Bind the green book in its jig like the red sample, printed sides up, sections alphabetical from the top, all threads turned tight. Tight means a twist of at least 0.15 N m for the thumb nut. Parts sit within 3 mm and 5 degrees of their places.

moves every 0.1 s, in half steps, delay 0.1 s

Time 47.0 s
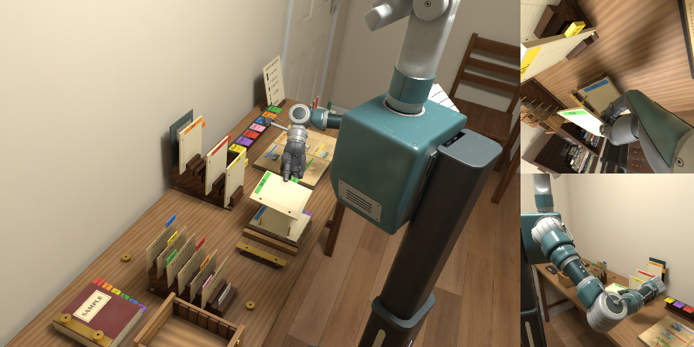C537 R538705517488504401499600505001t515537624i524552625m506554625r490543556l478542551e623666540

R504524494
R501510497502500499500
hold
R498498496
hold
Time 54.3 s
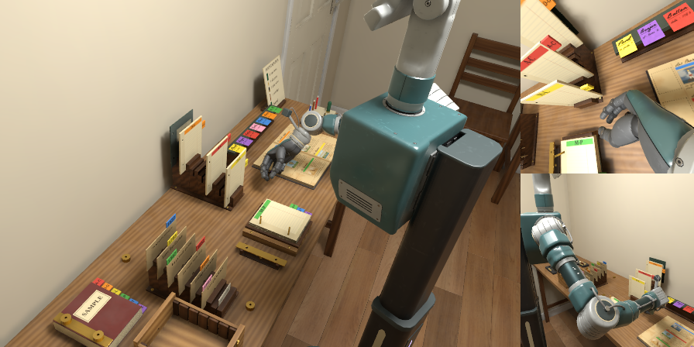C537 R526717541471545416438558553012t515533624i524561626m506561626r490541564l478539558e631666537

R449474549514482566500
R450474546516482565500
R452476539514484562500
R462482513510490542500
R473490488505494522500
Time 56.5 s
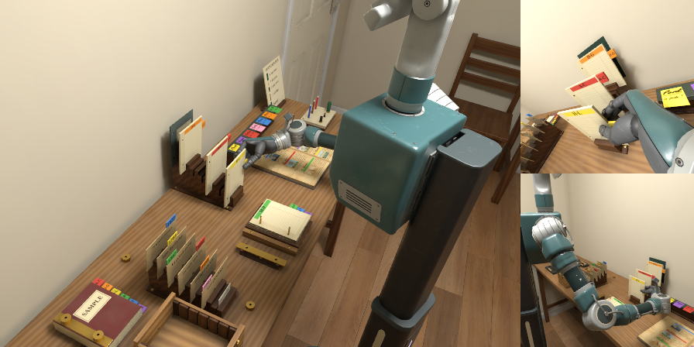C537 R505709542460535415410499543004t515537624i524555626m507556625r490541566l478539560e613681527

Rm500498500
Rt500507498i499497499m499499499
Rt501514496i499494498m499497498r500500497l501500498
Rt501517494i499492497m499495497
R501494497t501515495m500494497r500500497l501501497
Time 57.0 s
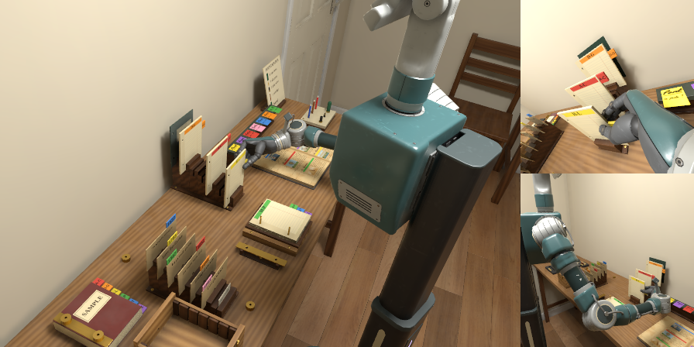C537 R505709542460535415410499543002t515537624i524554626m506555625r490541566l478539560e613681527

R501484497i498492497r500500497
R499468498l501500498
R499450498r500500497l500500498
R503446497497500493500
R508460492492502482500t502514495r500501497l500500498
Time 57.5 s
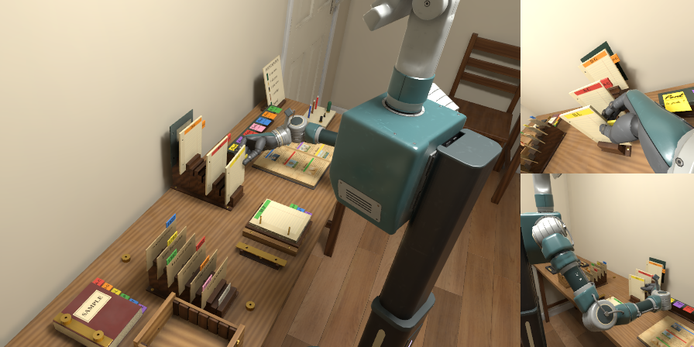C537 R505703542460535415410499543000t515539624i524554626m507554625r490541561l479540555e615680529

R510480489488502473500
R512492488484502468500r500501497l500501498
R514496487483500466500
R514496487484502463500
R513496485484502463500r500501499l500501499
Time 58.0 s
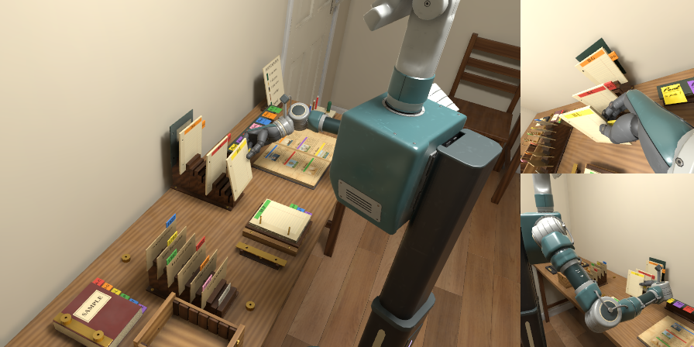C537 R507698540465534412412521543000t515539624i524554626m507554625r490542557l478541553e619673535

R513496485484502463500e499468527
R515498485484500463500
R516498486484500463500
R519502483484502463500
R520502480484502463500
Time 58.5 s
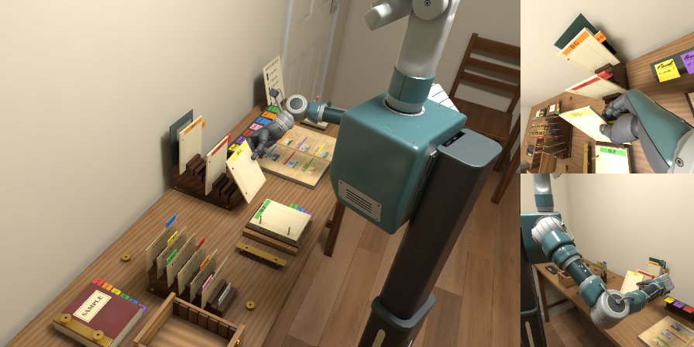C537 R511697537475530408424553538000t515539624i524554626m507554625r490543556l478542551e619666541

R523504477484500463500
R524504476485500465500
R528508474485502465500
R533510470484502463500
R536512469484502463500
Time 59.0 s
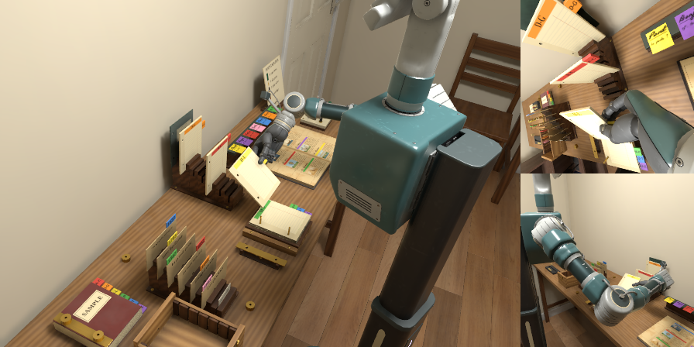C537 R518699531482523404448581529000t515539624i524554626m507554625r490543556l478542551e618663543

R537514466484500463500
R539516465484500463500
R541518464485500465500
R543518464485502465500
R542518462482502464500
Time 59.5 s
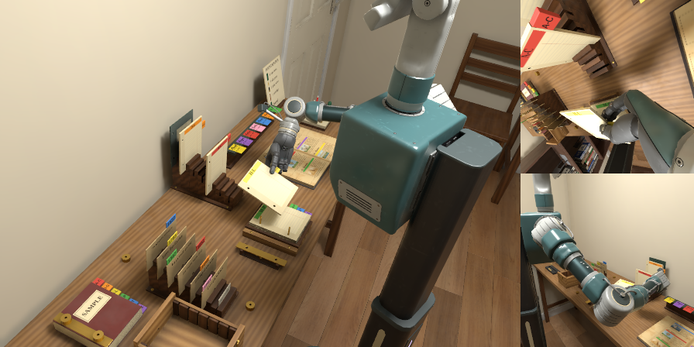C537 R527702523487514402477596516000t515539624i524554626m507554625r490543556l478542551e620662544

R539520465484500468500
R533526470488500473500
R522530480492500482500
R510530487496500491500
R502522495
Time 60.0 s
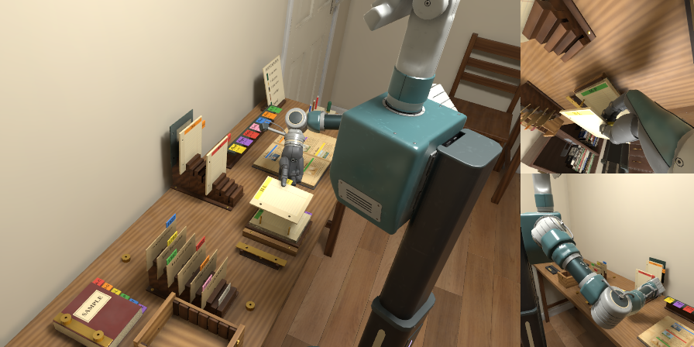C537 R536707516488505401501600505000t515539624i524554626m507554625r490543556l478542551e621663543

hold
R499502498
hold
hold
hold
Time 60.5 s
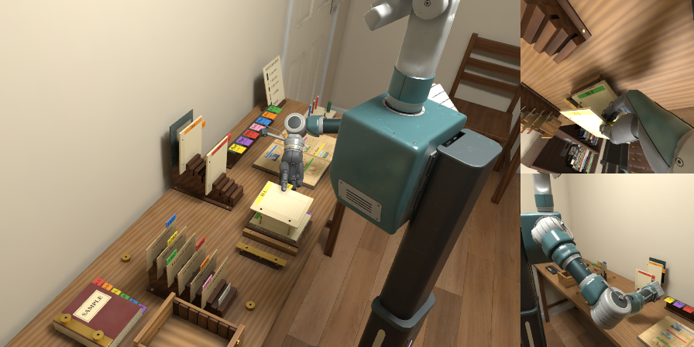C537 R537711516488504401503600504000t515539624i524554626m507554625r490543556l478542551e620664542

R501504497499500498500i498491496
R501510497497500499500
R503518497495498498500
R503522497495498498500e488506499
R503524497
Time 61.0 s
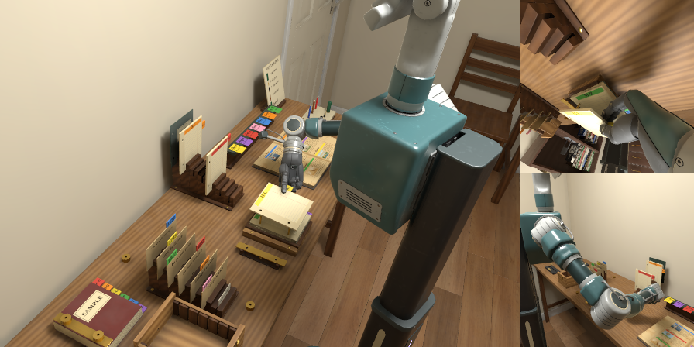C537 R537713516488503401504600502000t515538624i523553625m507554625r490543556l478542551e619665542

R500520496
R500516496
R500510496
hold
hold
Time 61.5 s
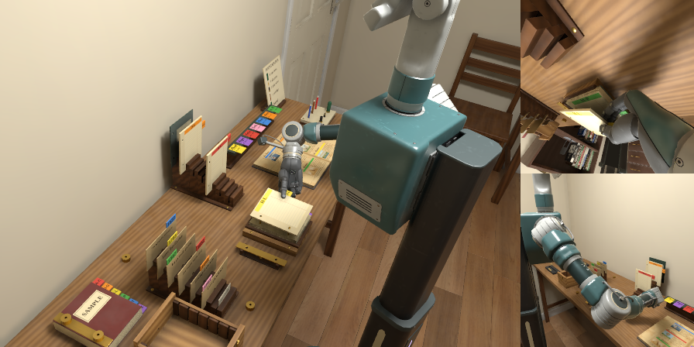C537 R537718516489501401505600501000t515538624i523553625m507554625r490543556l478542551e618666541

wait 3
R499498498504500500500
R499498498513500501500
R499498498522500501500
R498496496530498500500
R498496496535498500500
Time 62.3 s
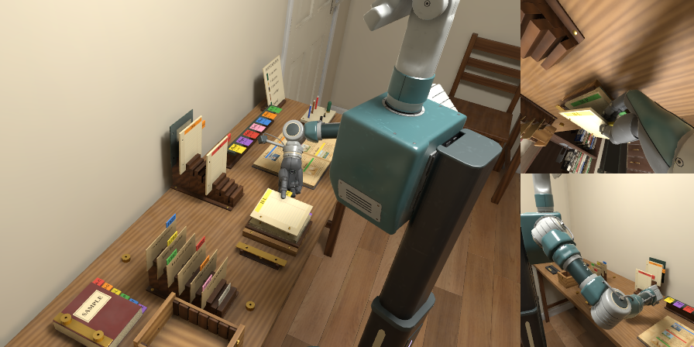C537 R537718516489507401505600507000t515538624i523553625m507554625r490543556l478542551e619665542

R500498496538498501500
R500500496538498501500
R499498494538498501500
R498496495529500500500
R498498496520500500500
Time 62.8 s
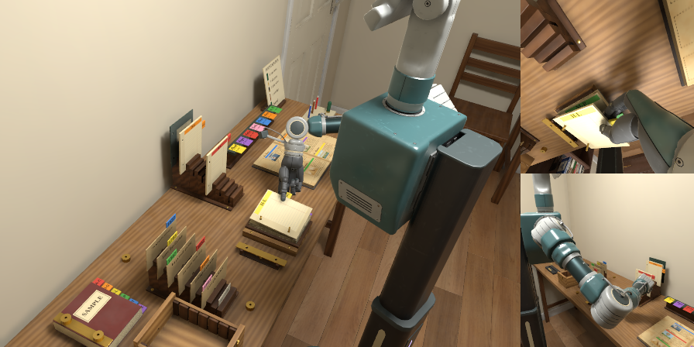C537 R537719515490539409504592539000t515539624i524554625m507555625r490543556l478542551e622661544

hold
hold
hold
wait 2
R501500497
hold
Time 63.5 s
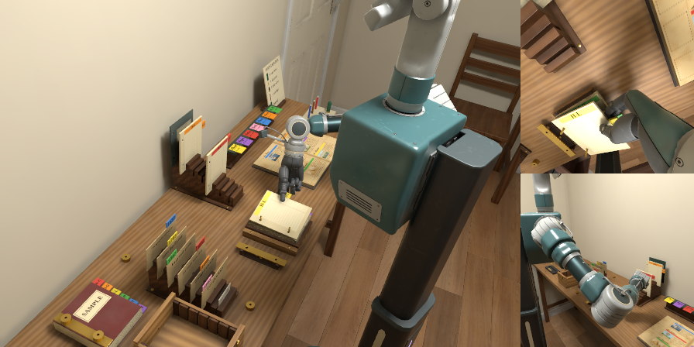C537 R537719515490547412504588547000t515539624i524554625m507555625r490543556l478542551e623660544

hold
hold
R501502497t501506498i499495498m499497498
R501504497t499500500i500499500m500499500
R501504497t500499500i500501500m500501500
Rt500498500i500501500m500502500
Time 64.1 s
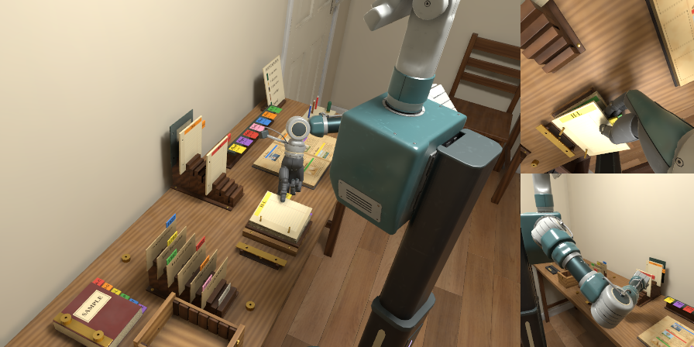C537 R537720515490547412504588547002t515538624i524556626m507555626r490543556l478542551e623660544

Rt500498500i500502500m500502500
Rt500497500i500502500m500503500
Rt500497500i499504499m500503500
hold
hold
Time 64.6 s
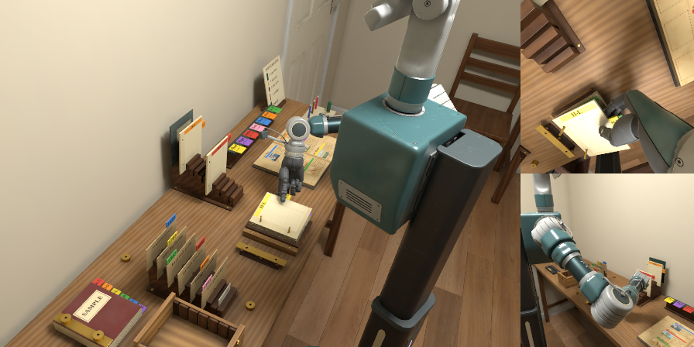C537 R537720515490547412504588547010t515534624i524560625m507559625r490543556l478542551e623660544

hold
Ri500499501m500501500
R500500500i500499500
R502502504m501501499
R506506508
R509508516m500499500
R512512523i501499500m500499500
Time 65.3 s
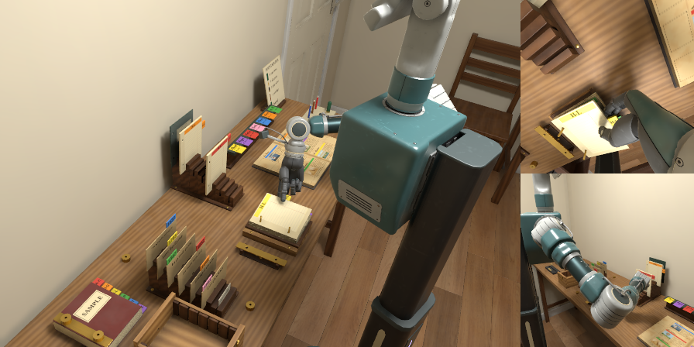C537 R537721516490547412504588547012t515534624i523561625m507561625r490543556l478542551e623660544

R516516532
R501508546505498511500
R469484564513498529500
R440462577518496547500
R427452582522496554500i499501500m499500500r500500503l501498502e505486507
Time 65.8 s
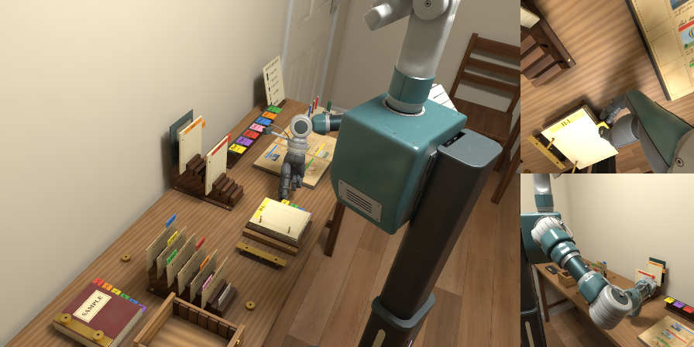C537 R537722527487549414496587550011t515534624i524560625m507560625r490543556l478542551e625659544

R423450582522496556500t500499500r500499504l500499503
R422448580523496558500i500501500r500497504l500498505
R418450576523496558500r500498505l500499504
R415450570524496559500r500499505l500500503
R411450566522498560500l501500502
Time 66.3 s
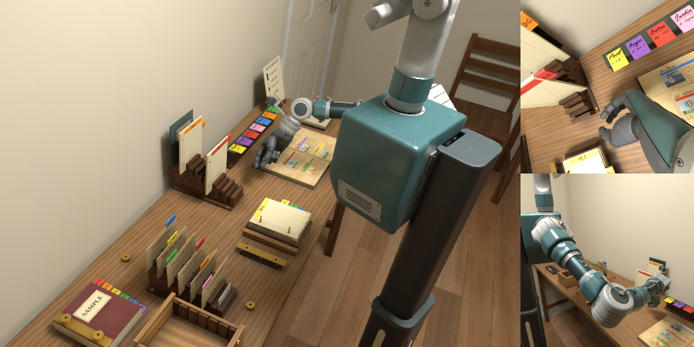C537 R517710548466553423457564564013t515533624i524561625m506560625r490540561l478540556e624658545

R407450561522496560500
R402450554522496560500r500500502l500500501
R397450550525496561500l500500501
R398450545525496561500
R399450543522496560500
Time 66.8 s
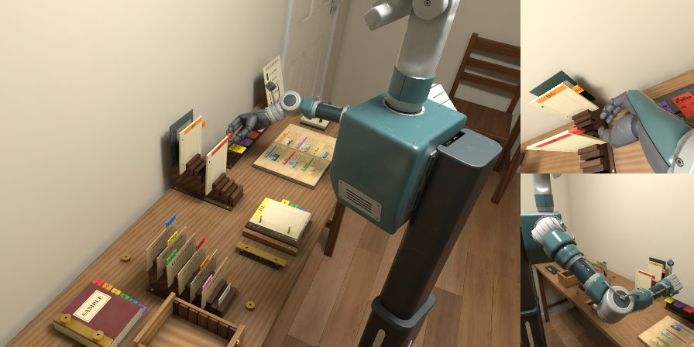C537 R496698564445546430433526570013t515533624i524561625m506560625r490540566l478540558e610668541

R415460525517498549500
R441478495511500530500
R470490481
R490494483502500504500
R499496492
